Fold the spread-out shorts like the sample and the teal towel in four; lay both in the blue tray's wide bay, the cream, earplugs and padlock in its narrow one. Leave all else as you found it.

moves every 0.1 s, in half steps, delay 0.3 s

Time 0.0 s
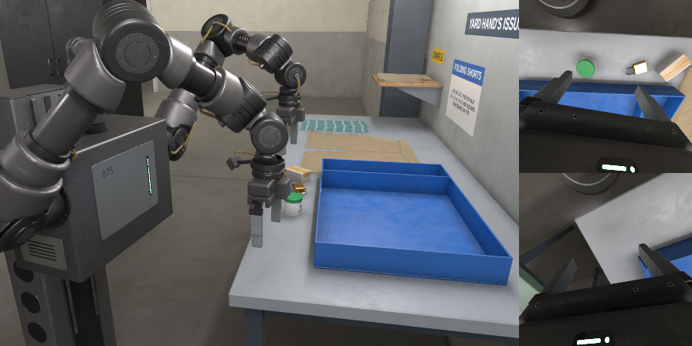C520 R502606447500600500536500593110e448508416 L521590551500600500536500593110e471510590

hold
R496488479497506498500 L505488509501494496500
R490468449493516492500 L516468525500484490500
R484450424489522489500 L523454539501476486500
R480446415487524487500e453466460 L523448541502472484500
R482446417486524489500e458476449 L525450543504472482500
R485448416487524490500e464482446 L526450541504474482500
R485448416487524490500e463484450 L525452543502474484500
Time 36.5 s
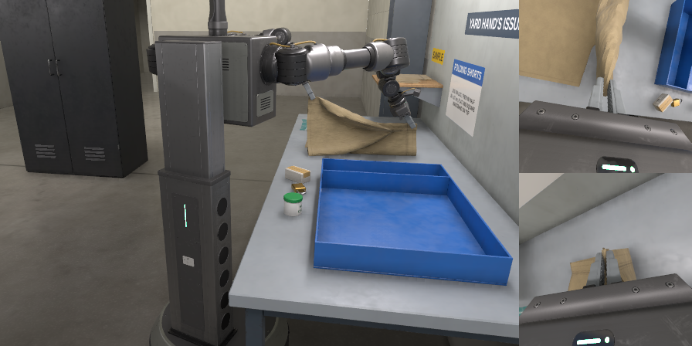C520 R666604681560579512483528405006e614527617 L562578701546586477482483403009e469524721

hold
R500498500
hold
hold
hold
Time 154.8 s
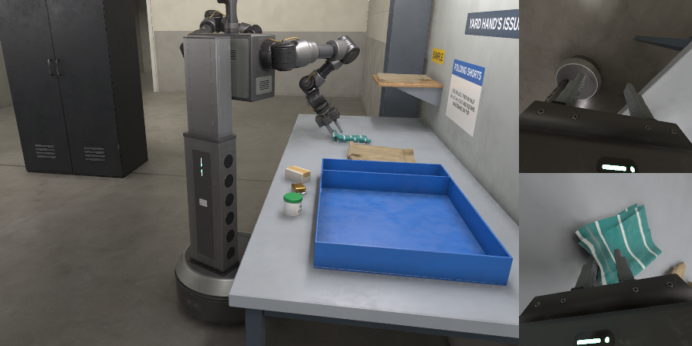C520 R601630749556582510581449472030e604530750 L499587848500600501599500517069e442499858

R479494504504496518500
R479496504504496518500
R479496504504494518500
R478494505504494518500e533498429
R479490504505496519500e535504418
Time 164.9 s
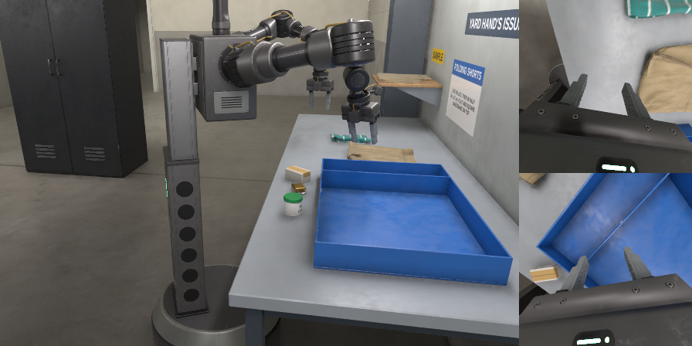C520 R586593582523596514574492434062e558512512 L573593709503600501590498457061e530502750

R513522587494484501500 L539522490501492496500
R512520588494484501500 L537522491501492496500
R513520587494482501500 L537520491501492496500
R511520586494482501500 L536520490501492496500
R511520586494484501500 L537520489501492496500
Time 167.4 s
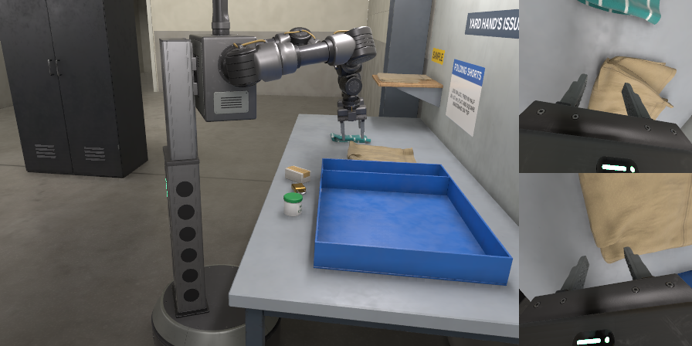C520 R596611656514599506597488480062e579518596 L605611700514599506597488480061e547520725

hold
R507526511503500500507 L507528501492500501497
R514552521506500499500 L516554500483500502500
R519570528507500498500 L519570502479500504500e503554505
R519568528507500498500 L520566503479500504500e504550501
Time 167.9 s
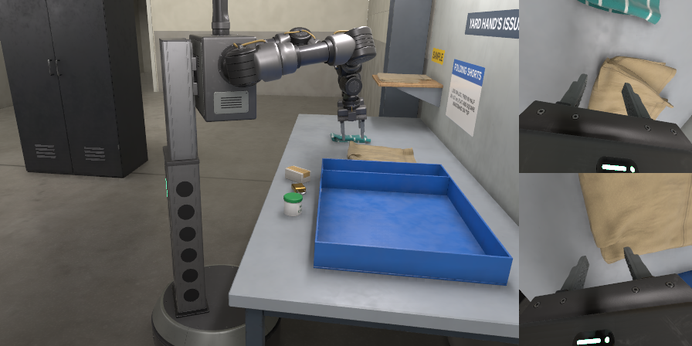C520 R597612656514599507597488480062e580519596 L606612700513599504597488480061e547521725

R511552519 L513552500
R503538505 L504538498494500501500
R500524500 L501522496
R498526499 L497526500
R499526502 L500528500
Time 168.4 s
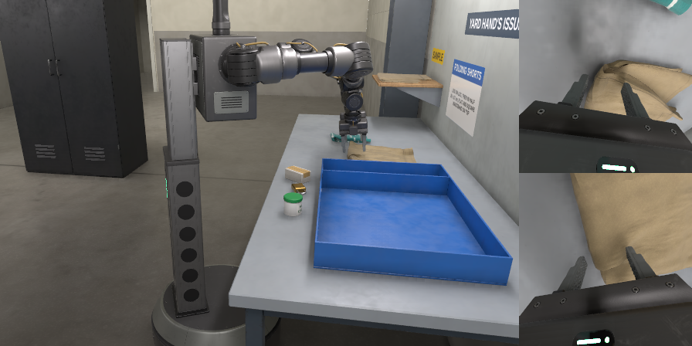C520 R600627661515598511597488479069e579531600 L609627700511599491598488482058e547533725

R500526500 L502526501
R500520500 L500520500
R500514500 L500514500
R500510500 L498512499
R500510500 L500510500
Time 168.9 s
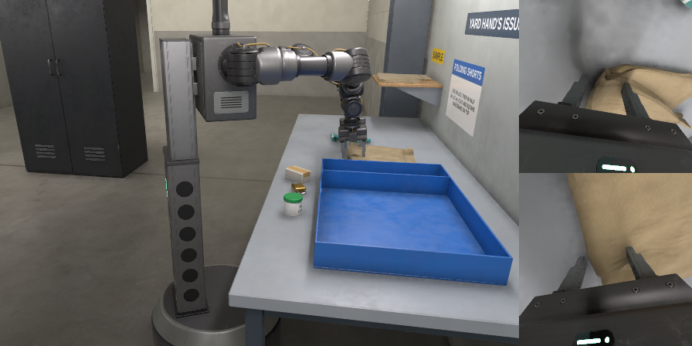C520 R600633661515598511597488479069e579535601 L609633700511599491598488482058e548538723

L500506500
L500504500
hold
hold
hold
R503506500500500500495 L502504501500500500496
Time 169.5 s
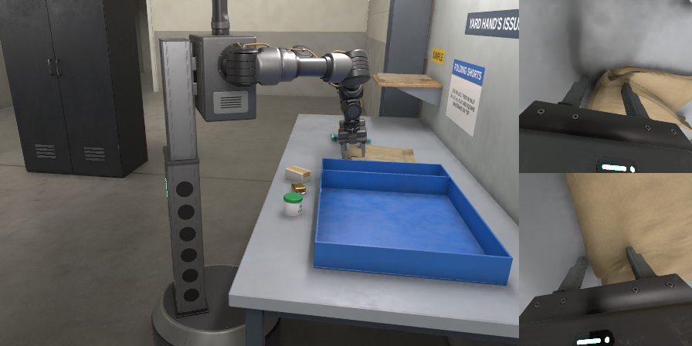C520 R600634661515598511597488479069e579536602 L609635700511599491598487482058e548539723

R504504498500500500489 L503504500500500500492
R507504498 L506502499
R510504497500500500484 L506502499499500502495
R510504497 L506502499
R510504497500500497480 L504504498500500500495
R506504499 L504502498
R506504499500500500493 L504504498500500500496
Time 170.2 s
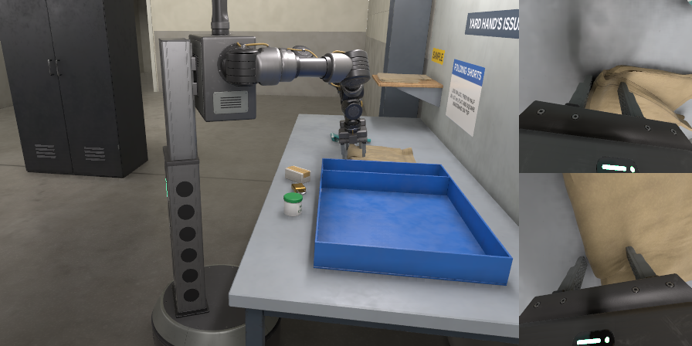C520 R602635661515598511597488479054e579536601 L610635700511599490598487482046e548540722

R507504498 L506504499
R507504498499500502494 L507504498500500500496
R507504498
R506506499500500500495 L504504498500500500495
R507504498 L506504499
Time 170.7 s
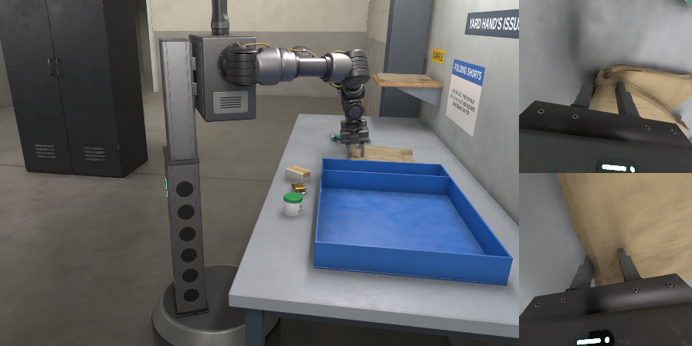C520 R603634661516598511597487479037e579536602 L611635699512599491597486482033e548540721

R507506498502500501494 L507504498500500503495
R507506498 L507504498
R507506498500500500494 L507504498500500500495
R508506499 L506504499
R508508499499500502494 L507506501500500500494
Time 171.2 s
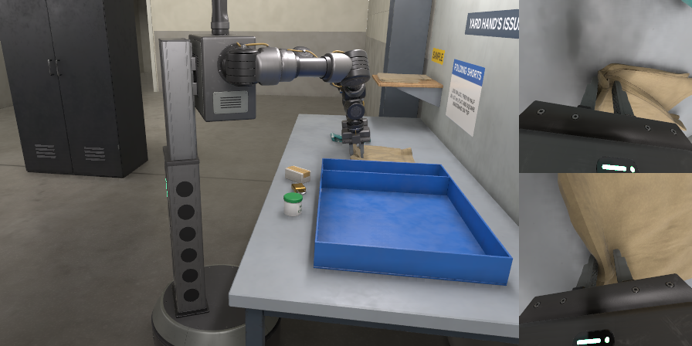C520 R604634661516598511597486479027e579536601 L613634699512599491597487482024e549540718

R507508498 L507506501
R508508496500500500492 L506506499500500500494
R508508496 L507506498
R510508497500500500493 L508508499500498500493
R507508498499500502493 L506510499500498500493
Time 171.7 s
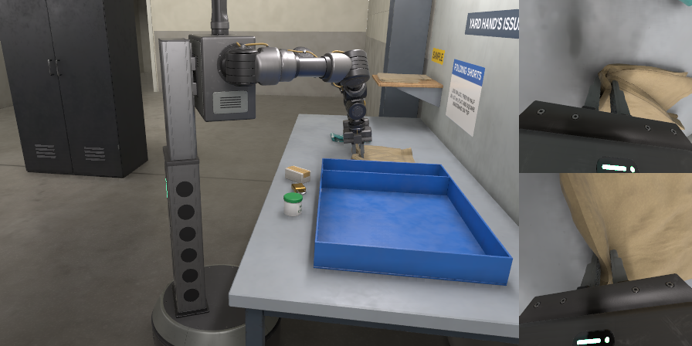C520 R606634661516598511597486480014e579536602 L614634699512599491597486482014e549541717

R505510497499500502495 L500514500500500503495
R504510498499500502495 L500512500
R504512498499500502495
hold
R502512497
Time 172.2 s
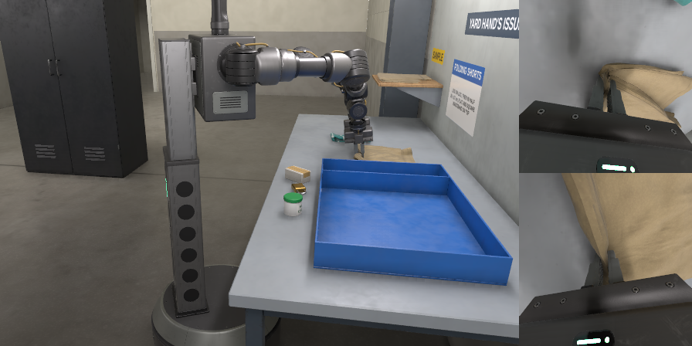C520 R607634660517598511597486480010e579536602 L615633699513599490597485482008e549541716

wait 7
R502506497 L500506500
R502498497 L500498500
R502492497 L500492500
R501488498 L500486500500500500500
R501478498500500500500 L500474500
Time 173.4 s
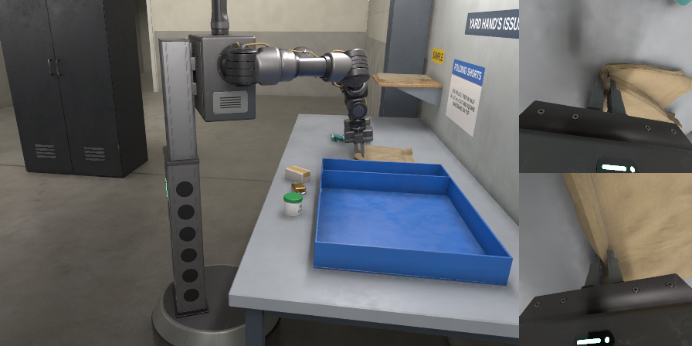C520 R607633660516598511597486480009e579535601 L615633699512599490597486482008e549540717

R503466500500500497500 L503466500500500497500
R506460499 L506462499
R506460499500502497500 L506460499500500497500
R507460498500502497500 L506460499500500497500
R504464498498500496500 L506464499498500496500
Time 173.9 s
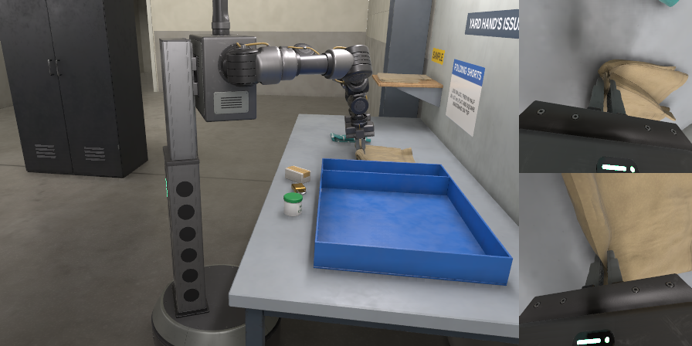C520 R608627660517598511597485480008e579531600 L615627699514599490597485482007e549535719

R503476500 L504476498500500497500
Re499488502 L500490500
hold
hold
hold
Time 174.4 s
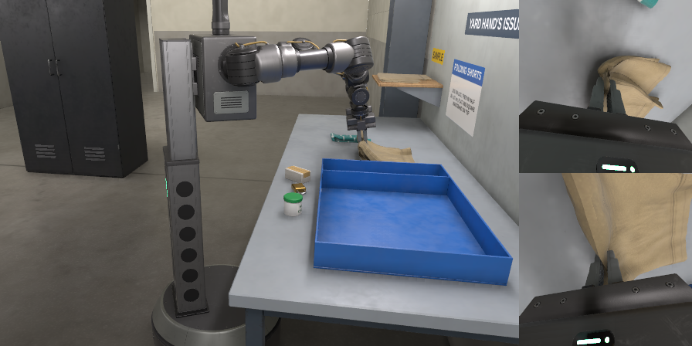C520 R609620660520598510596483479008e579526600 L616619698516598490597483483007e548531721

hold
hold
R496500499
hold
R498498499
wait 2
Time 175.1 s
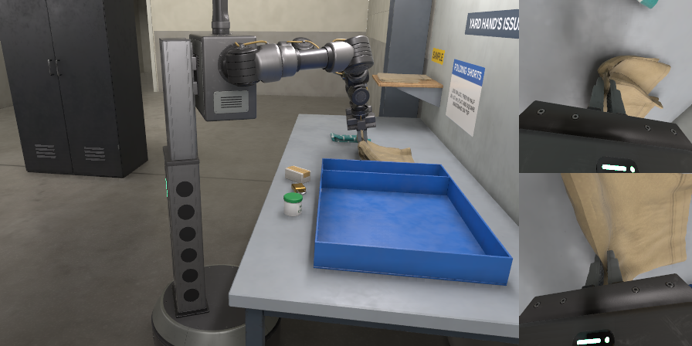C520 R608620660520598510596483479008e579525600 L616620698516598490597483483007e548531721

hold
R504490498 L504490498
R507482498 L507480498
R510472497 L510472497
R511468496501502498500 L511470499500500497500
R512466497 L512466497
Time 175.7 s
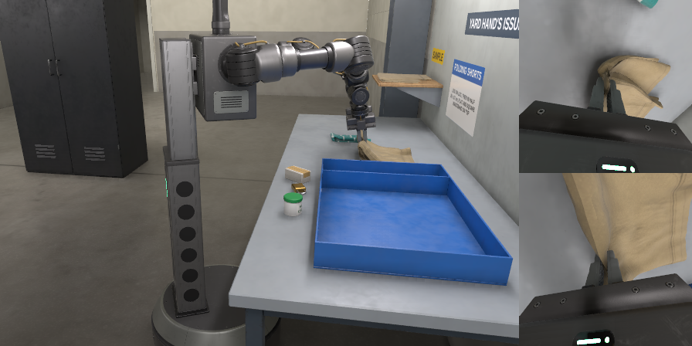C520 R609618660519598510596483480008e579524600 L617618698516598490597483482007e549530720

R512464497500500497500 L512464497
R512460497 L514460496
R512458494 L514458496
R513458493 L512456494500500497500
R513454493498500499500 L512454494
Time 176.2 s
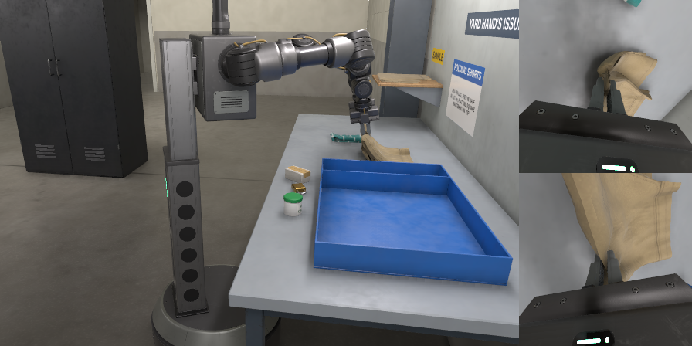C520 R612610659521597510596482479008e579519598 L620611698517598490597482483007e549525717

R511452496500500497500 L514452496500498497500
R512450497500502497500 L514452496
R512450494500502497500 L512450494500500497500
R512448494 L511448493500500497500
R511448493500498497500 L511446496
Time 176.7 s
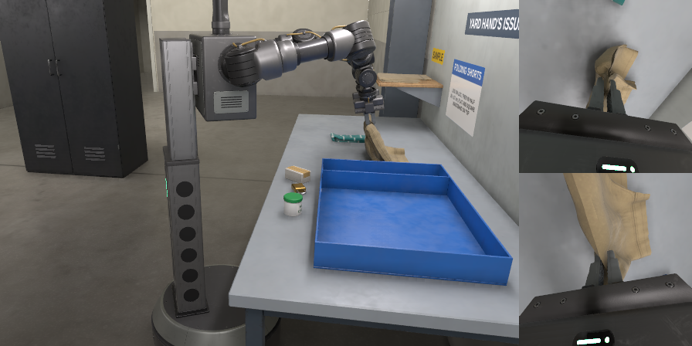C520 R616598658522597510596480479008e578512597 L624598696518598490597480483007e549520713

R513444493498498496500 L509446495500498497500
R513446490498496496500 L507446491499496494500
R513446490500496497500 L506446492499494494500e492464497
R510446490500494497500 L503448492500494497500e492466494
R510446490500494497500 L502448491498492499500
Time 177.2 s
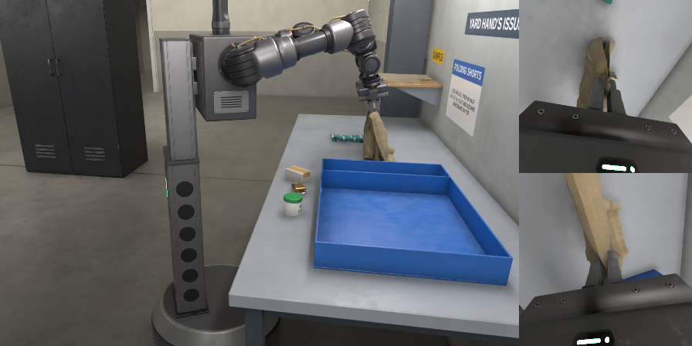C520 R619586656524597509595478480008e576504596 L626586695520597490596478484007e549513709

R509448489500492497500 L497448490498492499500
R505450491498492499500 L493448492500492497500
R502450491500490500500 L488452493501490498500
R498452493500490500500 L484454495500488500500
R497454490500488500500e487466487 L479456494500488500500
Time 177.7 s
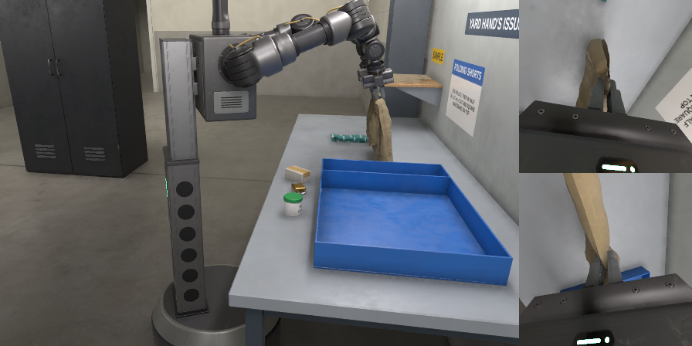C520 R622574654526596511596476485008e574496593 L627573693523597490597476490007e547505707

R496458492500486500500 L478456493500488500500
R496460492500486500500 L475460493500486500500
R492462494500486500500 L473462492500484500500e482462516
R492464494500486500500 L472466493500484500500e482462516
R492468494498486499500 L472468493500486500500e482464514
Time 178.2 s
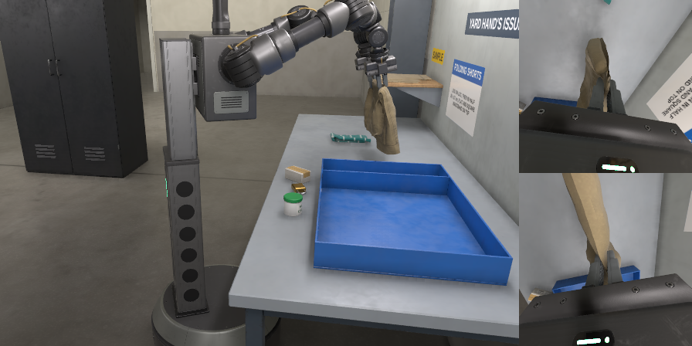C520 R621562651524596513597476496008e571489590 L622561691524597493597476501007e544497710

R492472494498486499500 L475472493499488502500e481468511
R492476497500488500500 L478476495500490500500
R496484499 L487484497500494500500
L494494498500496500500
hold
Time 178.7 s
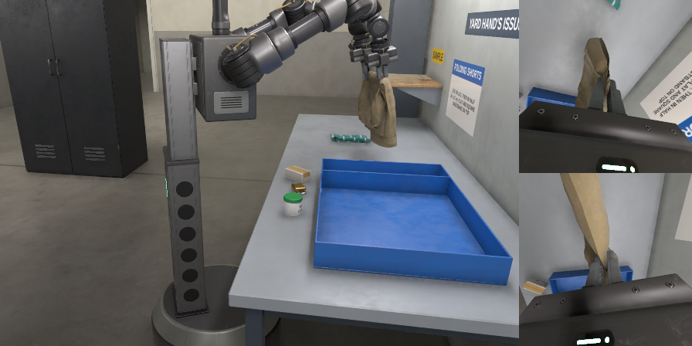C520 R620555650523596515597476507008e569484588 L616555689525597496596476512007e539488713

L500500500
hold
hold
hold
R498498499
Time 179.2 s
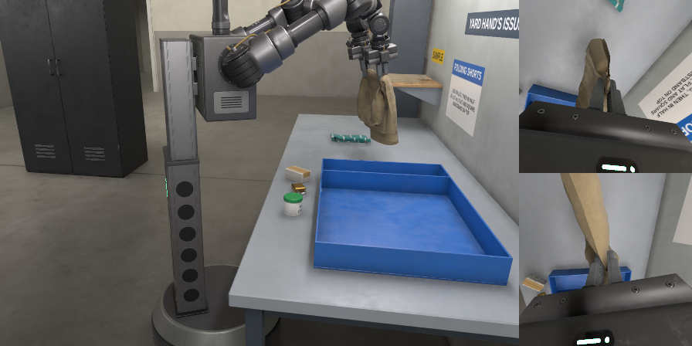C520 R619554650522596516597476508008e569484587 L615554689525597497596476514007e539488713

hold
hold
hold
hold
hold
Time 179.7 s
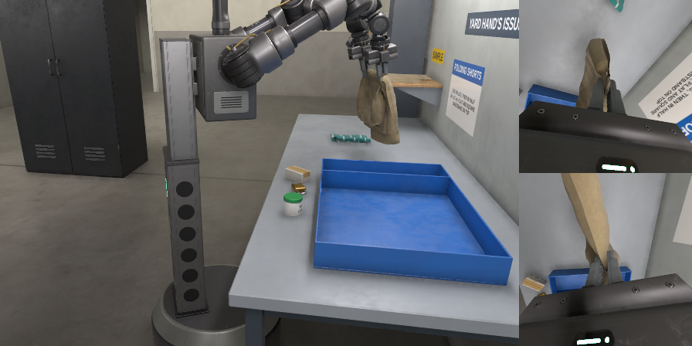C520 R619554650522596516597476508008e569484587 L615553689525597497596476514007e539488713

hold
hold
hold
hold
hold
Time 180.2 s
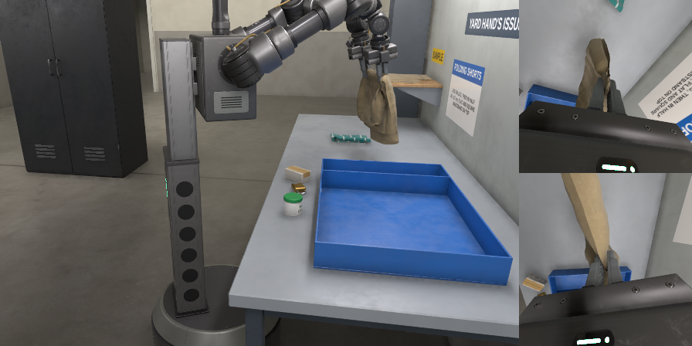C520 R619554650522596516597476508008e569484587 L615553689525597497596476514007e539488713

hold
hold
hold
hold
hold
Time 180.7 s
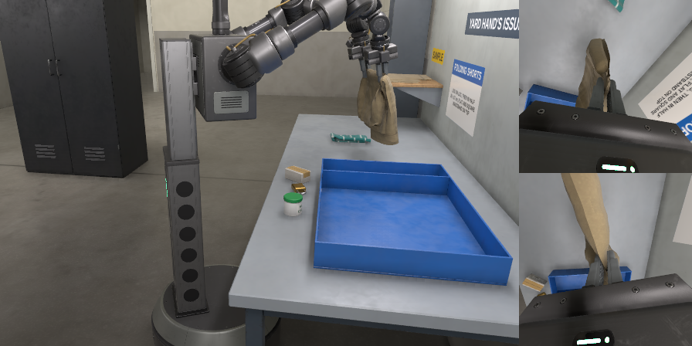C520 R619554650522596516597476508008e569484587 L615553689525597497596476514007e539488713

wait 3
B500500499
B501500493
B504500482
B506500470
R502500494 L502500494 B508500459
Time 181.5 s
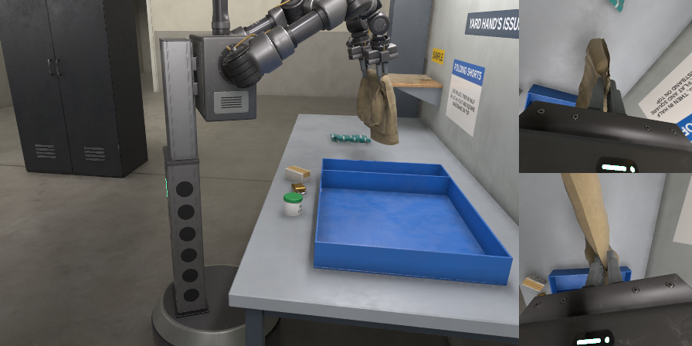C520 R620553648522596516597476507008e569484587 L615553688525597496596476513007e539488713

L503500492 B510500448
R499498494 B512499438
B514499431
R499498494 L500498497 B515499427
L500498497 B515499423
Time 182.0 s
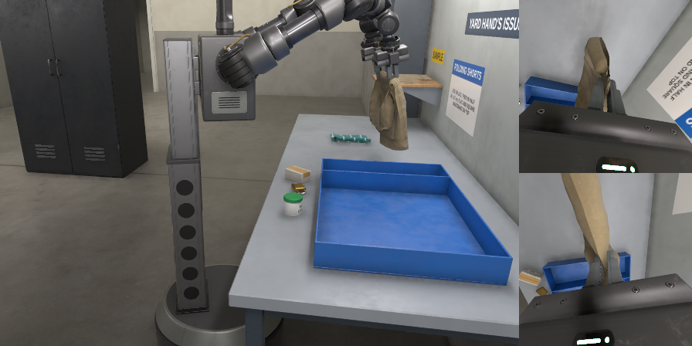C520 R625554619525596511597476489008e565484569 L628553658524597492597476495007e556488698

L498500499500502500500 B515499420
L497498498 B516499420
B516499421
B515499425
B514499429
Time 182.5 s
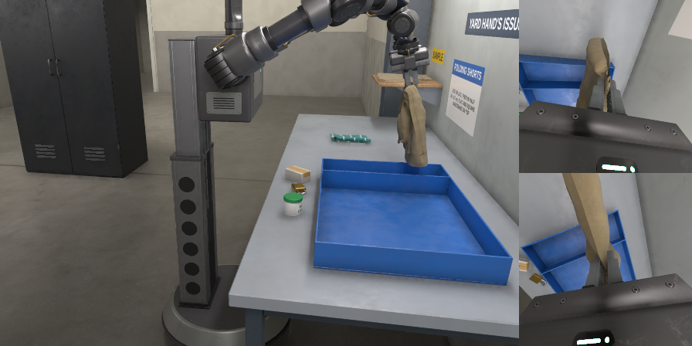C520 R623554572527596504590476463008e551484542 L637553608520597485592476467007e579488668

B513499437
L499498504 B511499446
R499496504 L499498504498500499500 B509499455
L501498506 B507500466
R501498506 B504500477
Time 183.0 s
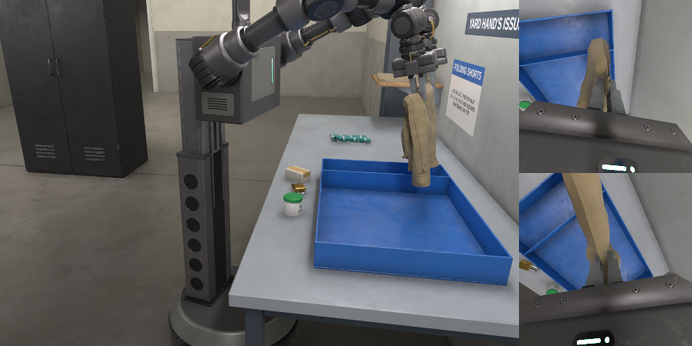C520 R612554537527596498579476444008e533484522 L634553570516597482582476448007e591488637

R501498506 L501498506 B502500490
R499498507498500499500 L499498507
R501496506
hold
hold
